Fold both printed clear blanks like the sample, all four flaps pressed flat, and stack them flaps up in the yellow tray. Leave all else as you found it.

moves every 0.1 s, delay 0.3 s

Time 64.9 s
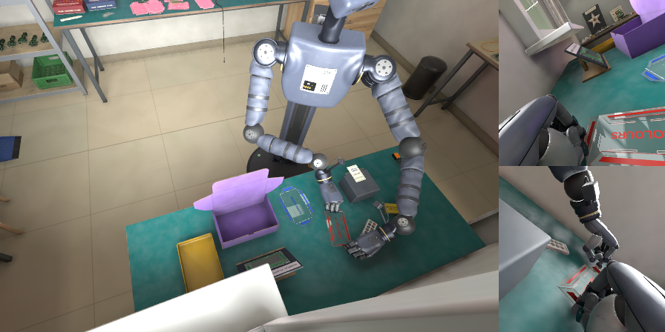C557 R603748358517593468536464414000t521544580i519540621m506544574r490541566l478539560e515718433 L609749318462592496579535551000t522456580i517453624m506456574r490460566l478461560e670692401

R499493499501500500500
R499484503499500497500i499501501 Li499499500
R498483507498501494500i499504502
R499500508498501494500i499504502
R500517506498501495500i499504502
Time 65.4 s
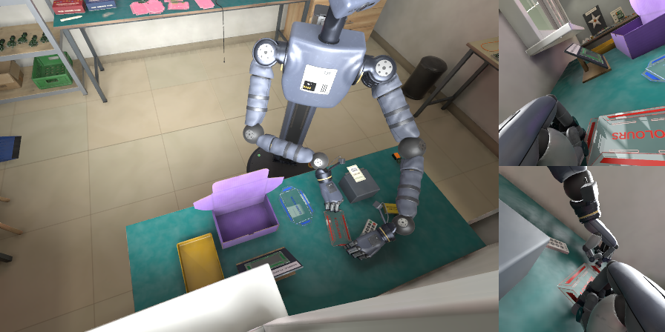C557 R602747359516594470536466413000t521544580i519540621m506544574r490541566l478539560e514717433 L609749318461592496578535551000t521457580i518455624m506456574r490460566l478461560e670692401

R500517502i499503501
Ri500502501
Li499498501
hold
Li499497501
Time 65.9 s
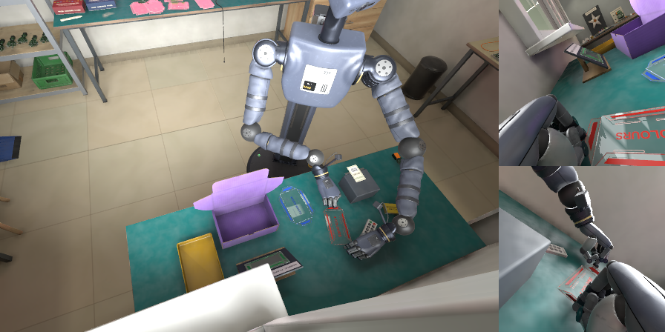C557 R602747363524591466532459414000t521544580i518545624m506544574r490541566l478539560e512721439 L609749318461592496578535551000t521457581i518455624m506456574r490460566l478461560e670692401

Li499495501
hold
R501501499
Li498494502
R500501498
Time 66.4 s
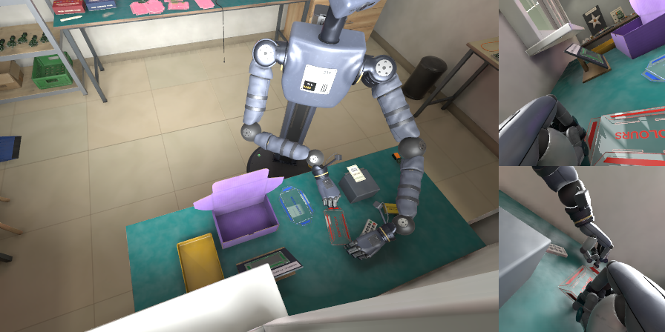C557 R602747362523591466532459414000t521544580i518547624m506544574r490541566l478539560e512721439 L609749318461592496578535551000t521456581i518454624m506456574r490460566l478461560e670692401

hold
hold
Li499495501
R499496501500499500500
R498486507500498500500e490495497
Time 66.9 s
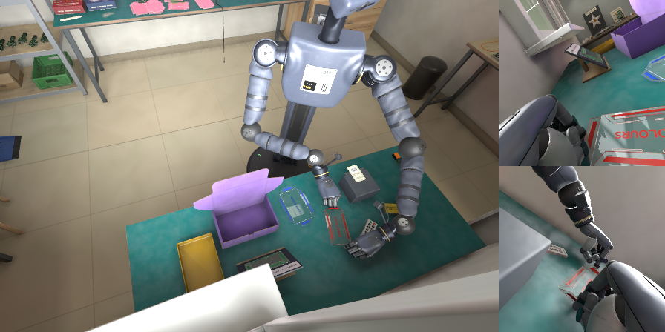C557 R602747363524591466532459414000t521544580i518547624m506544574r490541566l478539560e512721439 L609749318461592496578535551000t522456580i517453624m506456574r490460566l478461560e670692401

R497490510501497500500
R497508508 Li498494502
R498520503501499500500 Li499496502
R500518499500499500500 Li498495502
R500511496 Li499497501
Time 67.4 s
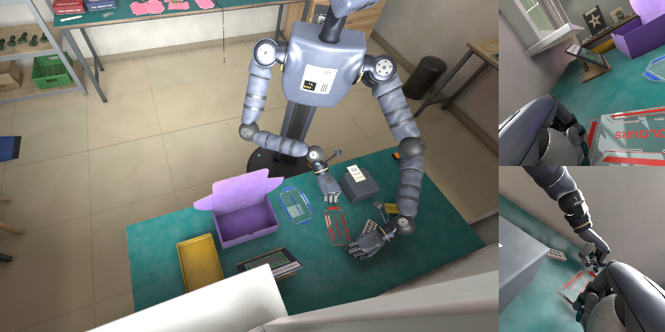C557 R601742366525591466534459415000t521544580i518547624m506544574r490541566l478539560e509720438 L609748318461592496578535551000t522456580i517452624m506456574r490460566l478461560e670692401

R500505492 Li499496501
R500503489i499501500
R500503489i499502501 Li499497501
R500502491i499502501 Li499496502
R500500493i500501500
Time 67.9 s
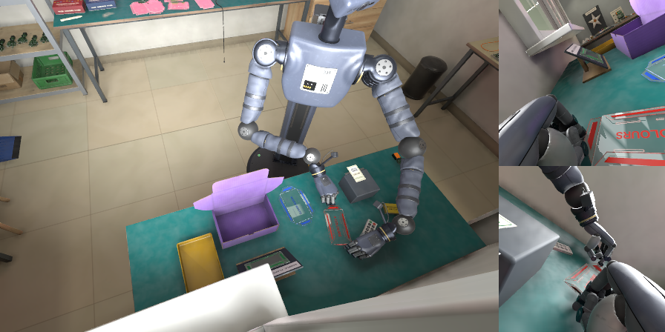C557 R601748366525591466535459416000t521544580i518546624m506544574r490541566l478539560e509721440 L609748318461592496578535551000t522456580i517452624m506456574r490460566l478461560e670692401

R500498494i500501500 Li499496501
R500496495 Li499494501
R501496494i500502501
R502496492501500502500 Li498493502
R501498491502500504500 Li498494502
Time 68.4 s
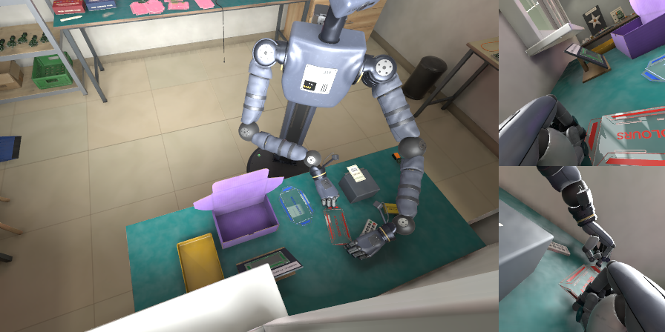C557 R601748363525591467535460416000t521544580i518545624m506544574r490541566l478539560e510720438 L609749318461592496578535551000t522456580i517453624m506456574r490460566l478461560e670692401

R499500492502500506500 Li498493502
R499503493502500505500i499501500
R500505494502500504500
R500506495
R500506496i500502501 Li498493502
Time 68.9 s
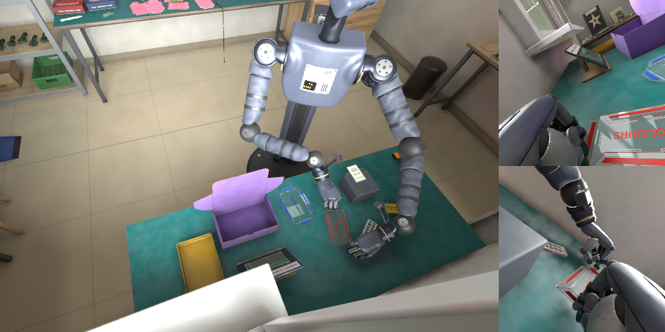C557 R601746360520593468537463415000t521544580i518547624m506544574r490541566l478539560e511718434 L609749318461592496578535551000t522456580i517453624m506456574r490460566l478461560e670692401

R500508498i500502501
R500508498
R500509498
R500511498i499502501e499500499
R500513498e499500499 L500511499
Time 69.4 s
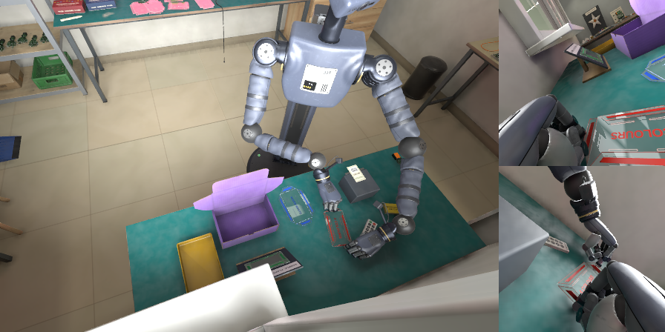C557 R601748359517594470539465414000t521544580i518547624m506544574r490541566l478539560e512717433 L609749318461592496578535551000t522456580i517452624m506456574r490460566l478461560e670692401

Re500501500 L500506499
L499500499
L499495499
R499513499502500502500 L499488497501500497500e505487494
L500481494503501492500i500502500
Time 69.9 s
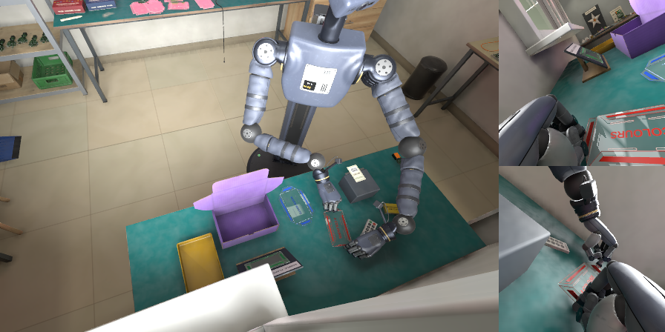C557 R601748359518593468538464415000t521544580i518545624m506544574r490541566l478539560e512717433 L610749318462592496579535551000t522456580i517450625m506456574r490460566l478461560e671692401

L499483491505501488500i500503499
L498492490506501485500i501506498
Ri499505502 L498499490507500484500
L498502490507500484500
Ri499506502 L498508491506501485500
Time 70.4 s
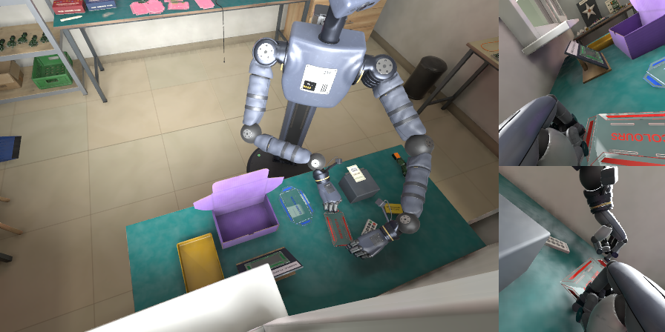C557 R601748359518593469539464415000t521544580i518545623m506544574r490541566l478539560e512717433 L609742317472596501582524551000t522456580i516448626m506456574r490460566l478461560e672684397

Ri499507502 L498515492505501487500
L499516494503500492500
Ri498508502 L500509496501500497500
Ri499507502
hold
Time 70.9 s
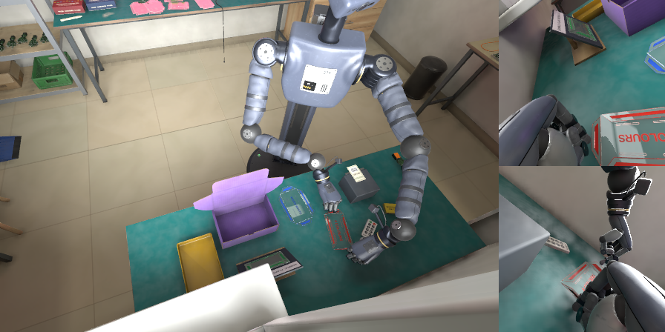C557 R601748359518593469539464415000t521544580i518545624m506544574r490541566l478539560e512717433 L609744313499599512585494552000t522456580i517452624m506456574r490460566l478461560e658677389

Ri498508502
L502502494500499500500
Ri498509503 L505502487500497500500
L504504487501496500500
L502508493
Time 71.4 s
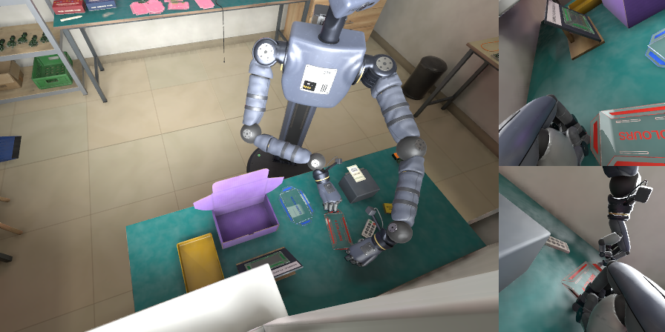C557 R601748359518593469539464415000t521544580i518545624m506544574r490541566l478539560e512717433 L609746313502599512585492552000t522456580i517452624m506456574r490460566l478461560e656677388

Ri498510503 L501509500
Ri498511503 L501506504
L501503506
Ri498511503 L500502508i500498501
Ri498511503 L500501507500500500500
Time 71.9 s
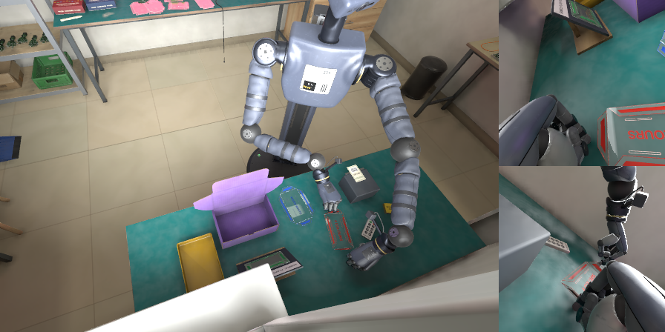C557 R601748359518593469539464415000t521544580i518546624m506544574r490541566l478539560e512717433 L610748310502599513583491555000t522456580i517452624m506456574r490460566l478461560e651678387

R499513498i498511503 L500499503
L500496501i500502499
Ri498512503 L500495502e509493501
Ri498511503 L501495504500500502500
Ri498512503 L501495504499500504500i500501500
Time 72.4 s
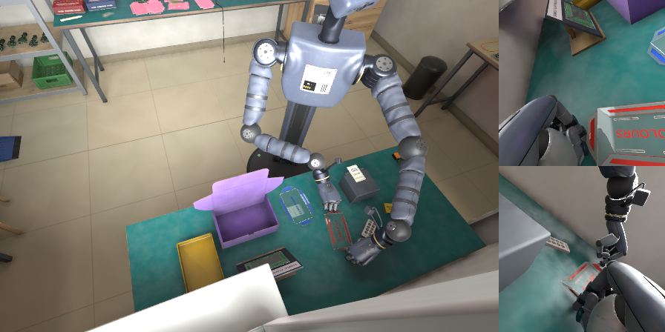C557 R601748359518593469539464415000t521544580i517547624m506544574r490541566l478539560e512717433 L610747314502599512583491555000t522456580i517450625m506456574r490460566l478461560e658678389

L502497506497499507500i500502500
L503501509495498512500
Ri498509502 L503504509494498515500i500499500
L504508507493498516500i500499500
L504510503493498517500i500501500
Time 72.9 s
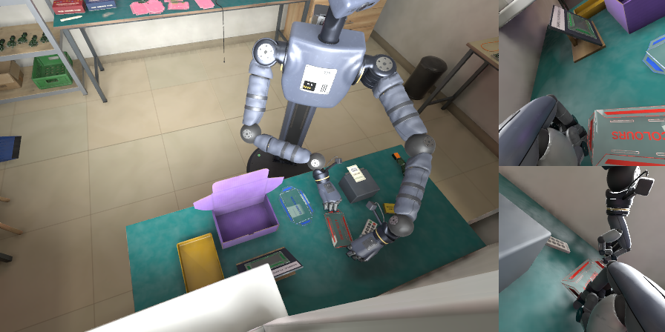C557 R601748359518593469539464415000t521544580i517549625m506544574r490541566l478539560e512717433 L610744317497599510583497556000t522456580i517453624m506456574r490460566l478461560e666677392

Ri498508502 L504511499493498517500i500500501
L504510497494498513500
Ri499508502 L502509498
L501508498
Ri499507502 L500509498
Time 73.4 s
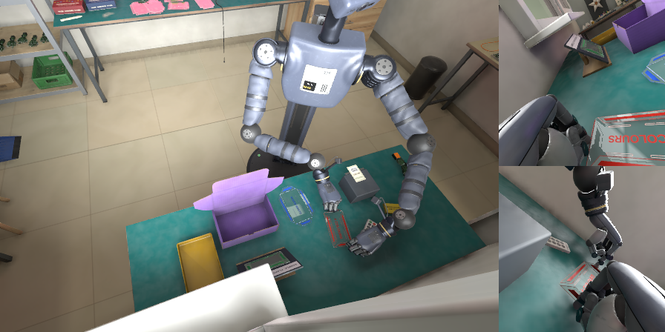C557 R601748359518593469539464415000t521544580i517549625m506544574r490541566l478539560e512717433 L610746320468595496577529557000t522456580i517452624m506456574r490460566l478461560e676688402

L500510498
L500511499
R499510498i499506501 L500513500i499498501
R499505497i499505501
R499500497i499505501
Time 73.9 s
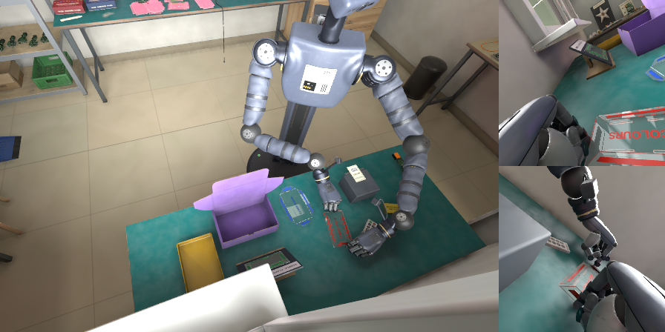C557 R601748359518593469539464415000t521544580i517550625m506544574r490541566l478539560e512717433 L611749319463592493575535557000t522456580i518453624m506456574r490460566l478461560e675691404

R499494496
R499487499500499498500i499503501
R498482505498498495500i499502501 Li499497501
R497491508498498494500
R498510507499498494500i500499500 L501513500
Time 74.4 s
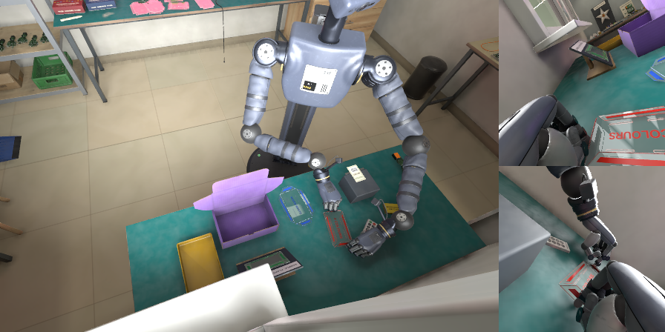C557 R601747359517594470539466415000t521544580i517552625m506544574r490541566l478539560e512716432 L611748319462592493574535557000t522456580i517454624m506456574r490460566l478461560e675692404

R499518503499498496500i501494498 Li499496501
R499512500
hold
Ri500498500 Li499498501
Li499497501
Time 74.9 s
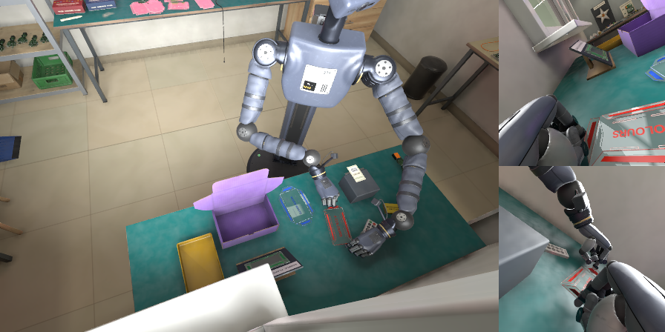C557 R600746363526591468539460417000t521544580i516552626m506544574r490541566l478539560e507719437 L611748319462592493574535557000t522456580i517453624m506456574r490460566l478461560e675692404

Li499498501
Li499495501
Ri500501500
hold
hold
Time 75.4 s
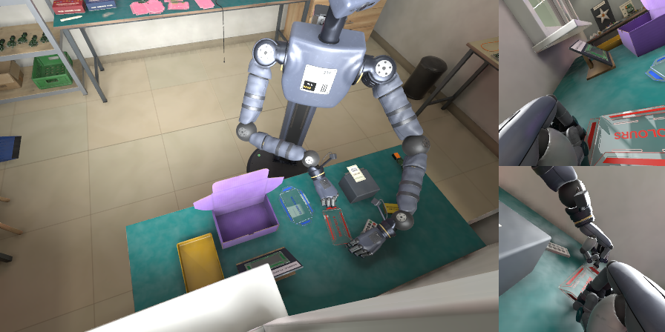C557 R600747363526591467539459417000t521544580i517547624m506544574r490541566l478539560e507719437 L611749319462592493575535557000t522456580i517454624m506456574r490460566l478461560e675692404

Ri500498500
Li499495502
R500501498i500499500 Li499496502
R498493502501498500500i500501501
R495484507501496500500 Li499498501
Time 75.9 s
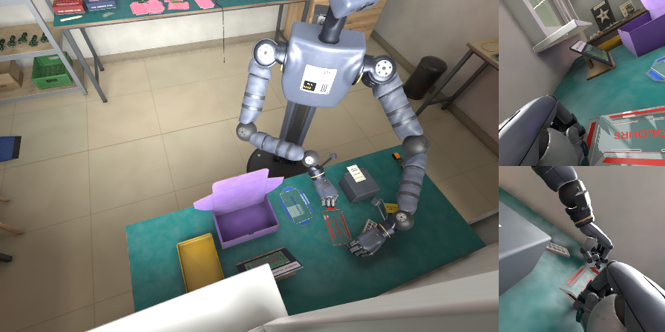C557 R600747363526591467539459417000t521544580i517548624m506544574r490541566l478539560e507719437 L611748319462592493574535557000t522456580i517453624m506456574r490460566l478461560e675692404

R494494507500496500500
R495514505500497500500 Li499497500
R498521502501498500500
R500517499 Li499496501
R501509495
